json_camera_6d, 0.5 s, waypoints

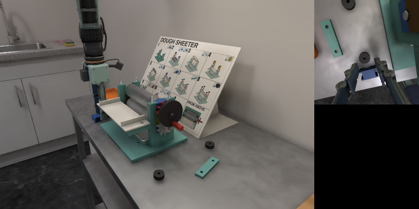R -206 27 802, 1 92 40, 55 33 -77, 41. Base. Camera 1171, -2 -92 -40
{"arm": {"position": [-0.206, 0.027, 0.802], "rotation": [0.833, -0.228, 0.504, 0.553, 0.327, -0.766], "gripper": 0.041}, "base": [0.000, 0.000, 0.000]}

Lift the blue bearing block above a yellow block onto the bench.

{"arm": {"position": [-0.206, 0.029, 0.802], "rotation": [0.836, -0.227, 0.500, 0.549, 0.330, -0.768], "gripper": 0.056}, "base": [0.000, 0.000, 0.000]}
